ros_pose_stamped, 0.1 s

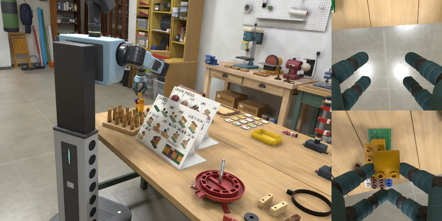R 546 -1 961, 10 10 -99, -71 71 0, 24, tips 19 -20 130, 19 21 131, -19 5 126, -19 -5 126. L 526 244 1001, 0 0 -100, -85 53 0, 46, tips 19 31 131, 19 -31 131, -19 -30 131, -19 31 131. Base. Camera -1134 -945 1501, 87 37 -33, 42 -91 7
right_pose: {position: {x: 0.5461, y: -0.0009, z: 0.9608}, orientation: {x: -0.382, y: 0.921, z: 0.026, w: 0.064}}
right_gripper: {position: 0.0245}
right_thumb: {thumb_x: 0.0187, thumb_y: -0.0198, thumb_z: 0.1296}
right_index: {index_x: 0.0186, index_y: 0.0209, index_z: 0.1307}
right_middle: {middle_x: -0.0186, middle_y: 0.0052, middle_z: 0.1259}
right_ring: {ring_x: -0.0186, ring_y: -0.0046, ring_z: 0.1257}
left_pose: {position: {x: 0.5261, y: 0.2442, z: 1.0011}, orientation: {x: -0.484, y: 0.875, z: 0.001, w: 0.000}}
left_gripper: {position: 0.0456}
left_thumb: {thumb_x: 0.0187, thumb_y: 0.0307, thumb_z: 0.1314}
left_index: {index_x: 0.0186, index_y: -0.0311, index_z: 0.1313}
left_middle: {middle_x: -0.0186, middle_y: -0.0303, middle_z: 0.1310}
left_ring: {ring_x: -0.0186, ring_y: 0.0310, ring_z: 0.1310}
base: {forward: 0.0000, left: 0.0000, turn_left: 0.000}

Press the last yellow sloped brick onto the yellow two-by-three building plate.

right_pose: {position: {x: 0.5527, y: -0.0060, z: 0.9590}, orientation: {x: -0.378, y: 0.923, z: 0.026, w: 0.064}}
right_gripper: {position: 0.0095}
right_thumb: {thumb_x: 0.0187, thumb_y: 0.0077, thumb_z: 0.1168}
right_index: {index_x: 0.0186, index_y: -0.0220, index_z: 0.1037}
right_middle: {middle_x: -0.0186, middle_y: -0.0189, middle_z: 0.1089}
right_ring: {ring_x: -0.0186, ring_y: 0.0184, ring_z: 0.1097}
left_pose: {position: {x: 0.5261, y: 0.2442, z: 1.0011}, orientation: {x: -0.484, y: 0.875, z: 0.000, w: 0.000}}
left_gripper: {position: 0.0454}
left_thumb: {thumb_x: 0.0187, thumb_y: 0.0309, thumb_z: 0.1314}
left_index: {index_x: 0.0186, index_y: -0.0316, index_z: 0.1313}
left_middle: {middle_x: -0.0186, middle_y: -0.0303, middle_z: 0.1309}
left_ring: {ring_x: -0.0186, ring_y: 0.0314, ring_z: 0.1310}
base: {forward: 0.0000, left: 0.0001, turn_left: 0.000}
